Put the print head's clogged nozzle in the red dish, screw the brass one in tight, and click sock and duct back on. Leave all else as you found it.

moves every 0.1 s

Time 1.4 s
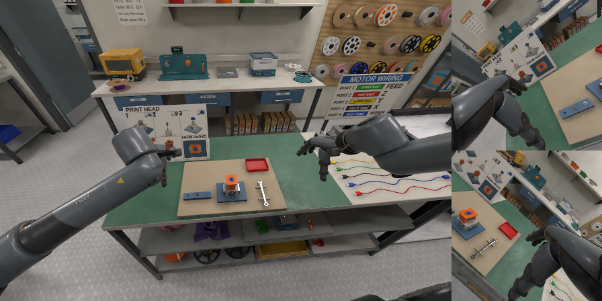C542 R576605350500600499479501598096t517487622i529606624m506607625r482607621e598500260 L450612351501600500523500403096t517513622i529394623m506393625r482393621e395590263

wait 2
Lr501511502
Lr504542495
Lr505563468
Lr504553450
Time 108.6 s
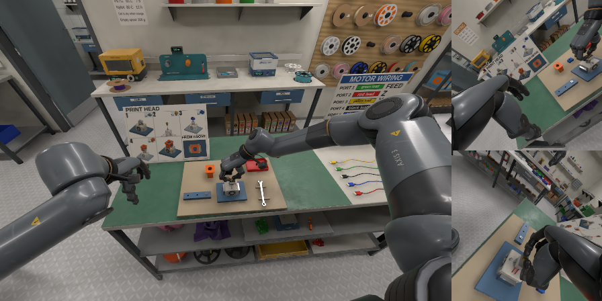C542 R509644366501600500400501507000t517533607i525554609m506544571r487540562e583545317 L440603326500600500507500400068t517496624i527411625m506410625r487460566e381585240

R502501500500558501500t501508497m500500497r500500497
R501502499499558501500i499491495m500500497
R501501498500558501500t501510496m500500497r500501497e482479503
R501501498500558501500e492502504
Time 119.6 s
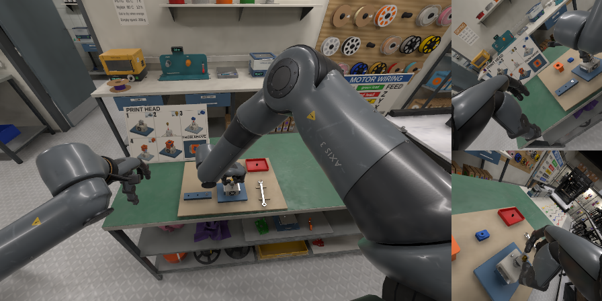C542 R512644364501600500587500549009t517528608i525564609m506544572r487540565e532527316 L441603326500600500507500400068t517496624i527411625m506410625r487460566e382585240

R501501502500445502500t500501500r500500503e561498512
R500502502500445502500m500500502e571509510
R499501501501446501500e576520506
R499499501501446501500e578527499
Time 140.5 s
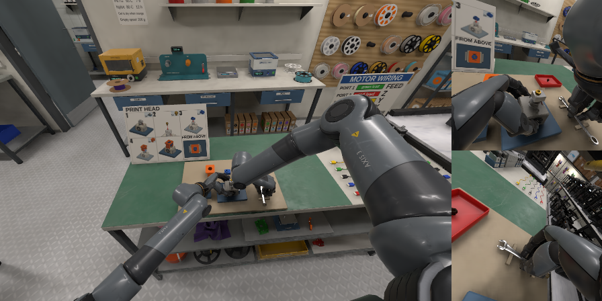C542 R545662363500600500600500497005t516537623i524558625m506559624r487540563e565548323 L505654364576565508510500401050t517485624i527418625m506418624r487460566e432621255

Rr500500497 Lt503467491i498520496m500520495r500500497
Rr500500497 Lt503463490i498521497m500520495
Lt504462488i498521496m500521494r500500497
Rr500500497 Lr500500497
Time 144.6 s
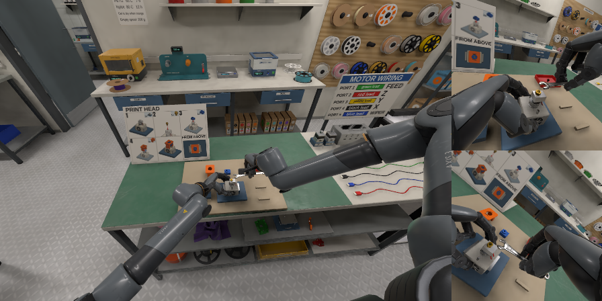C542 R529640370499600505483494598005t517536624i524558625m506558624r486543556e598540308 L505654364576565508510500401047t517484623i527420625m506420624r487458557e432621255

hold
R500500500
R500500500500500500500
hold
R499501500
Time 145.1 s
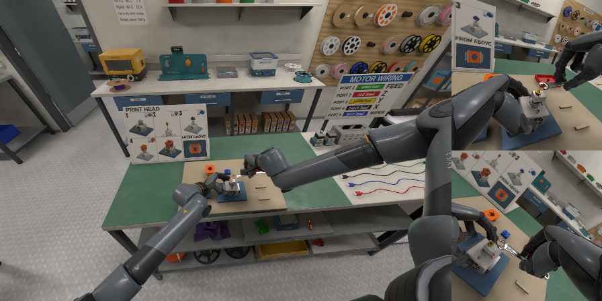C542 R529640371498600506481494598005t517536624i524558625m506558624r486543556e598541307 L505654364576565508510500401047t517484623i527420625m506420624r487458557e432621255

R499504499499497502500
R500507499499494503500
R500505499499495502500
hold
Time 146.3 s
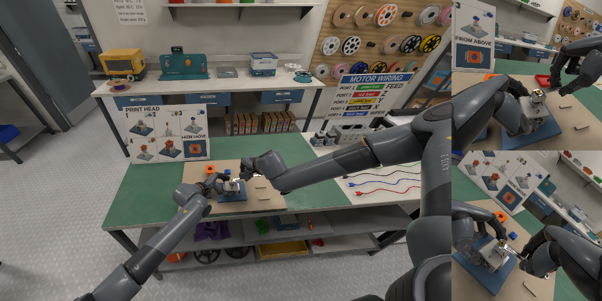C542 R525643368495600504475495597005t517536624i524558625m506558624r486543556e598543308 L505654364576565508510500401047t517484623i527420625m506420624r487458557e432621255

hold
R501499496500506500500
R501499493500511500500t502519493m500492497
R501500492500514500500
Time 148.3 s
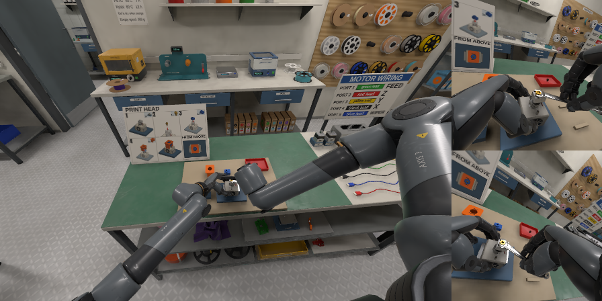C542 R525643358499600507533494594005t517539623i525560626m506560625r486543556e590545314 L505654364576565507510500400047t515485623i526421625m506421624r487458557e431621255

R499501500
R500500500
R500500501
R500500502499499500500
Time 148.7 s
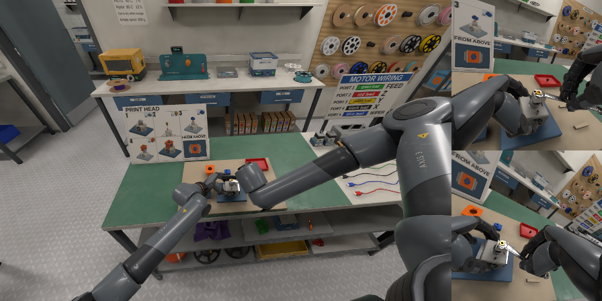C542 R525643359499600507533494594005t517537624i525559626m506559625r486543556e590545314 L505654364576565507510500400047t515485623i526421625m506421625r486457556e431621255

R501500503499498500500
hold
Rt502518493i499488495m500491496
hold
hold
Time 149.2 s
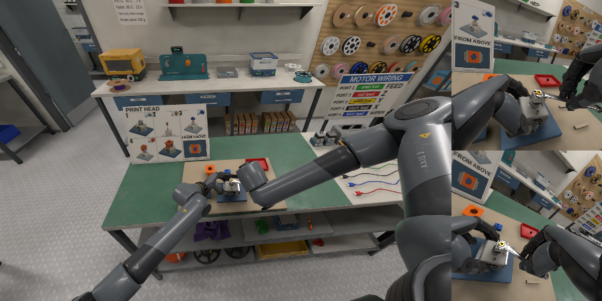C542 R525643359499600506531495595005t517536624i524558625m506558624r486543556e590545313 L505654364576565507510500400047t515485623i526421625m506421625r486457556e431621256

R506499500501500499500
R513498499
R518495499501504500500 Lt506461489
R520494500500510500500 Lt504470493i499515497m500515496
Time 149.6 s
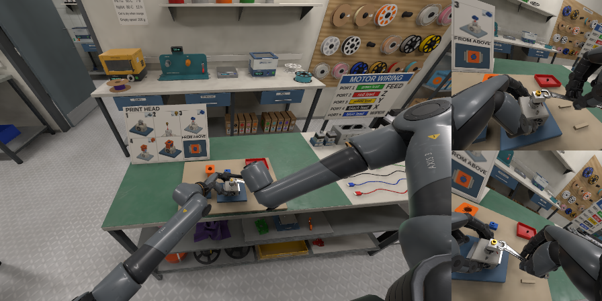C542 R530642359500600507533494594005t516536624i524557625m506558624r486543556e594544311 L505654364576565507510500400047t515485623i526421625m506421625r486457556e431621256

R518497503499518500500e500497500 Lt501490499i500505499m500505499
R515502505498524501500e493500505 Lt500501500i500499500m500499500
R512503505498527501500e488502508 Lt500501500i500499500m500499500
R512504504497527501500 Lt500501500i500498500m500498500
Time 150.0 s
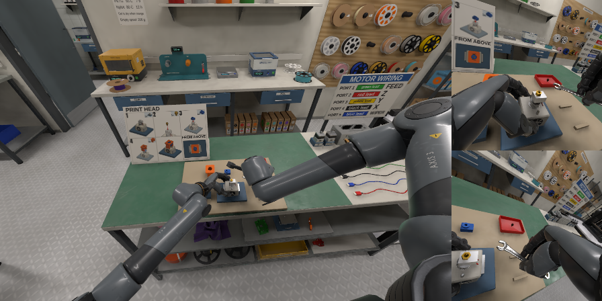C542 R538642361500600505562496578005t516536624i524557625m506558624r486543556e592544312 L505654364576565508510500401052t516487623i527420625m506419625r486457556e431621255

R512505505497527501500 Lt500501500i500498500m500498500
R513506504498527501500 Lt500506500i500495500m500495500r500501502
R512509504498528500500 Lt501512500i501490500m500490500r500501505
R510512504498528500500e485510509 L499498500t501509500i501493500m500493500r500501505
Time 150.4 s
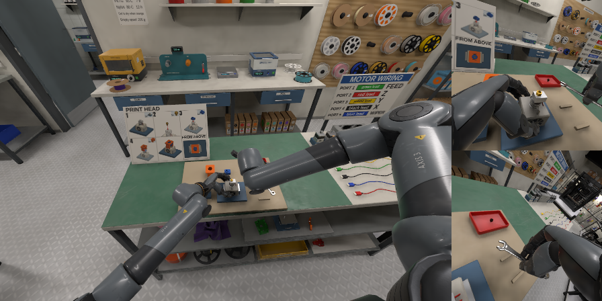C542 R543645362500600501588499547005t516536624i524557625m506558624r486543556e588548315 L505654364576565508510500401062t516493623i527414625m506414625r487458558e432621255

R507519503499526500500e484512509 L490492499t501503500i500497500m500497500r500501505
R505524501499524500500 L480483499500501499500r500501505
R502524500499519500500 L469475498r500501504
R500518500500513500500 L462469497500502500500r500501503
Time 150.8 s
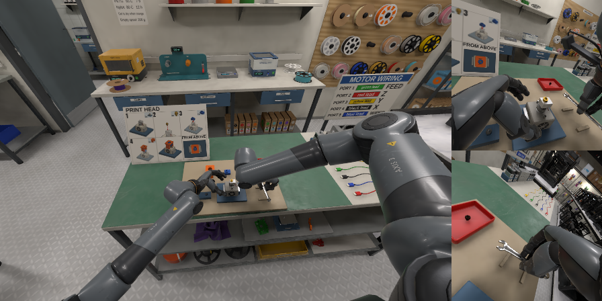C542 R545654363500600500599500513005t516536624i524557625m506558624r486543556e581555318 L497648364576564508510500400069t517496623i527411625m506411625r487459565e424619254

R500510500500507500500 L460467494500502502500
R500503500 L460465492499502505500r500500501
L461466486499501509500r500500501
L462467482499501512500
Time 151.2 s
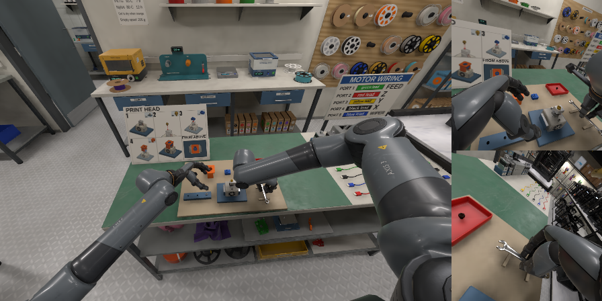C542 R545657363500600500600500507005t516536624i524557625m506558624r486543556e580558319 L480634360571570506508500400069t517496623i527411625m506411625r487460566e409613251

L464469477498501516500
L466471473498501519500e467476492
L467471471498500521500
L467472471498500522500
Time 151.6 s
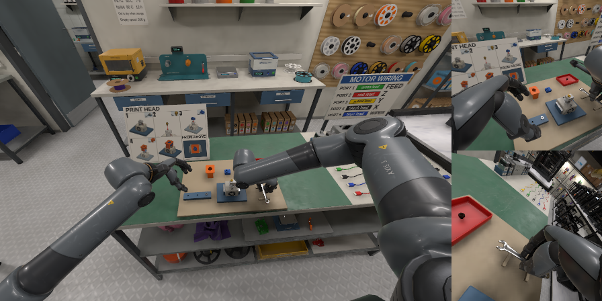C542 R545657363500600500600500507005t516536624i524557625m506558624r486543556e580557319 L464622348550586504508500400069t517496623i527411625m506411625r487460567e396603247

L467472471498500522500
L467472471498500522500
L468473471498500522500
L469474472498500521500
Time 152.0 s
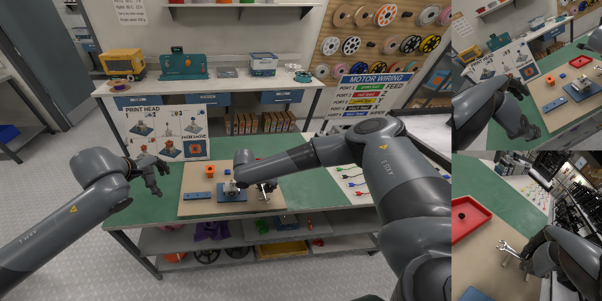C542 R545657363500600500600500507005t516536624i524557625m506558624r486543556e580557319 L449610336520598502508501400069t517496623i527411625m506411625r487460567e386591243

L474478477498500517500
L480483483498500514500
L489491490498500508500
L496497497
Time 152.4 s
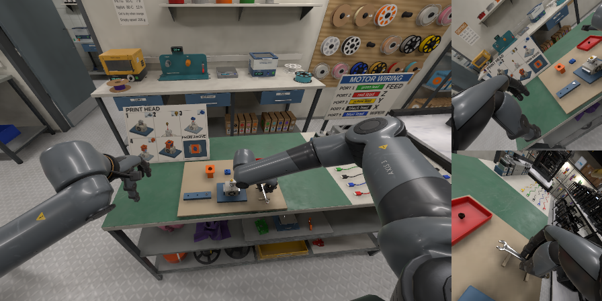C542 R545657363500600500600500507005t516536624i524557625m506558624r486543556e580557319 L440603328501600500508500400069t517496623i527411625m506411625r487460567e381584241

hold
hold
R500505500501502500500
R500511499501504500500
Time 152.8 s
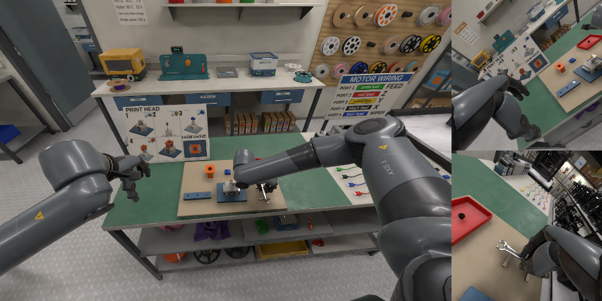C542 R545658363500600500600500506005t516536624i524557625m506558624r486543556e580558319 L440603328500600500508500400069t517496623i527411625m506411625r487460567e381583241

R500512499500503500500
R500509501t503514495i499492497m500494497
R500505500t501505499i500497499m500498499
Rt500499500i500501500m500501500
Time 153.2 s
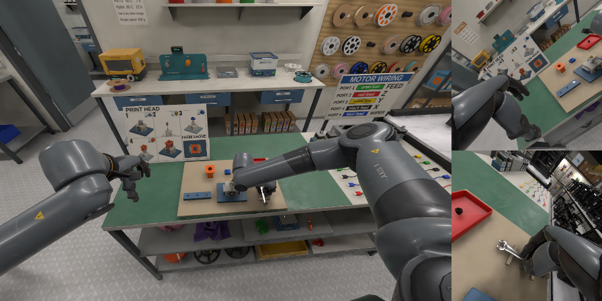C542 R545662363500600500600500503006t517535624i524558625m506558624r486543556e578561319 L440603328500600500508500400069t517496623i527411625m506411625r487460567e381583240

Ri500501500
Rt500499500i500502500m500502500
Rt500498500i500502500m500502500
Rt500494500i501505500m500506500r500499502
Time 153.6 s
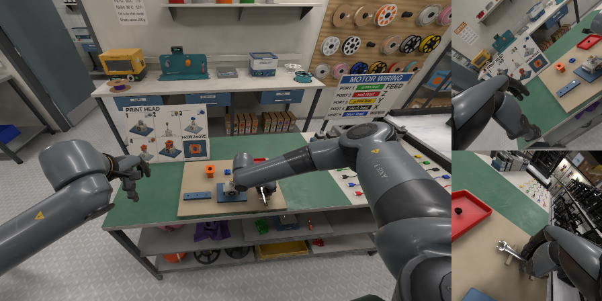C542 R545662363500600500600500503011t516533624i525560625m506561625r486543556e578561319 L440603328500600500508500400069t517496623i527411625m506411625r487460567e381583241

Rt500491500i501508500m500509500r500499505
Rt500493500m500506500r500499505
Rr500499505
Rr500499505
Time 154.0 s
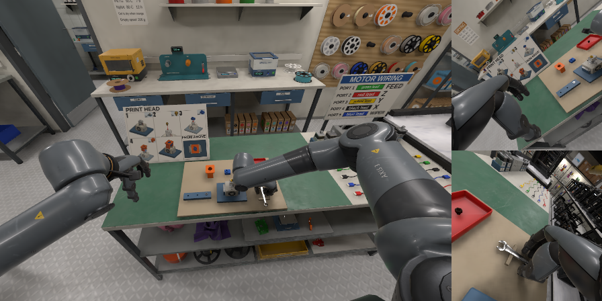C542 R545662363500600500600500503026t516525624i525568625m506568625r487542561e578561319 L440603328500600500508500400069t517496623i527411625m506411625r487460567e381583241

R500498500r500499505
R500487500r500499504
R499476502500498500500i500501500m500501500e504483500
R495470511500489500500t501494500i501506500m500506500
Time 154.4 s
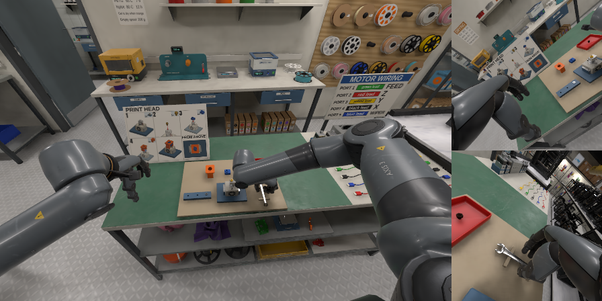C542 R545656363500600500600500504027t516525624i525568625m506568625r487540567e580557319 L440603328500600500508500400069t517496623i527411625m506411625r487460567e381583241

R490471521500479500500
R487479527500473500500
R486487529500471500500
R486491528500470500500e497492501
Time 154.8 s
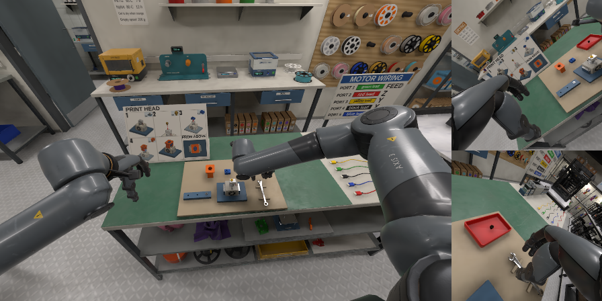C542 R540647374499600500592501540038t517519624i526574625m506574625r487540567e580551319 L440603328500600500508500400069t517496623i527411625m506411625r487460567e381583241

R484493527501469500500
R480495525501470500500
R477498522501470500500
R473501519500470500500
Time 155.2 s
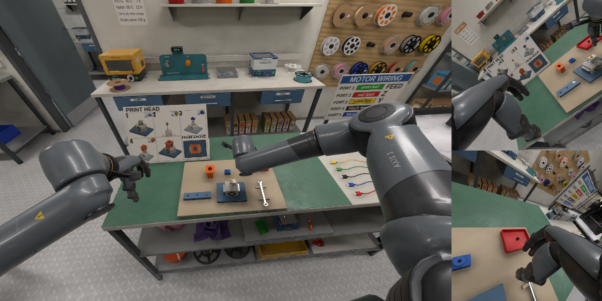C542 R532645385500600500565500576039t517519624i526574625m506574625r487540567e579550320 L440603328500600500508500400069t517496623i527411625m506411625r487460567e381583241

R470505516500470500500e492503503
R466508513501469501500e491502503
R464510510501469501500 Le499497500
R463511508500470501500
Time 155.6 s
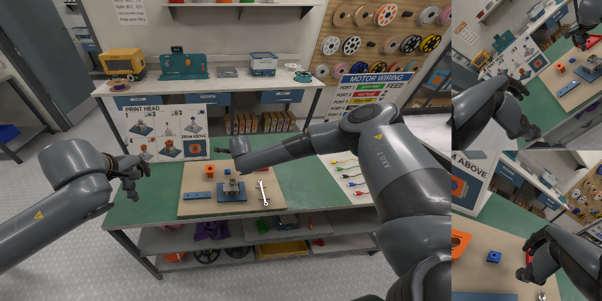C542 R518647391500600500524500597039t517519624i526574625m506574625r487540567e574551321 L440603328500600500508500400069t517496623i527411625m506411625r487460567e381583241

R466512507500473501500
R475516505501481501500
R485517503501489501500
R494512501500495501500
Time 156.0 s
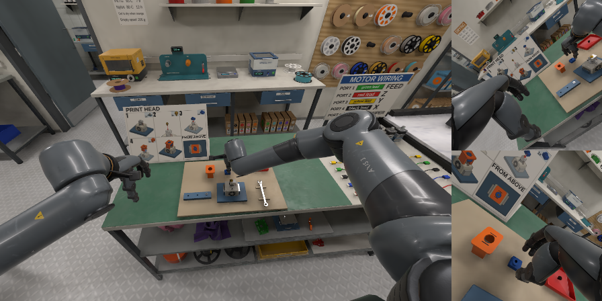C542 R507654394500600500495500600039t517519624i526574625m506574625r487540567e569557322 L440603328500600500508500400069t517496623i527411625m506411625r487460567e381583240

R499504500
R500501499
hold
hold
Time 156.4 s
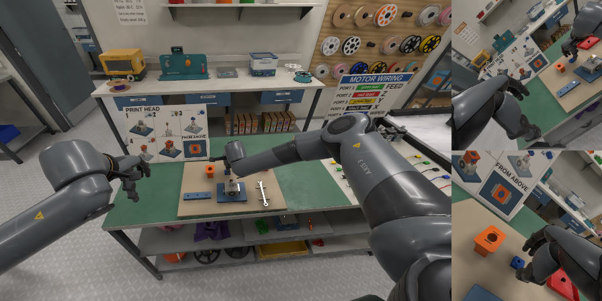C542 R507655394500600500494500600039t517519624i526574625m506574625r487540567e569558322 L440603328500600500508500400069t517496623i527411625m506411625r487460567e381583241

hold
R500509500500499500500
R500516501
R500517500
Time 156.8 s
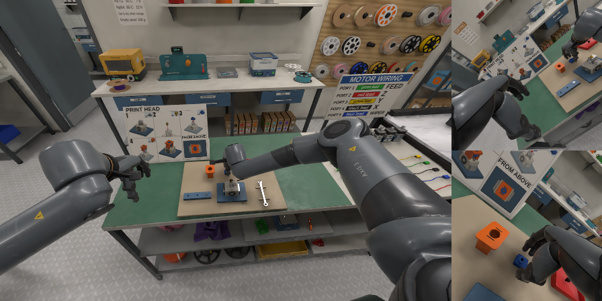C542 R507659394500600500493500600039t517519624i526574625m506574625r487540567e568560322 L440603328500600500508500400069t517496623i527411625m506411625r487460567e381583241

R500512500
R500507500
R500502500
hold
Rt500507500i500495500m500497500
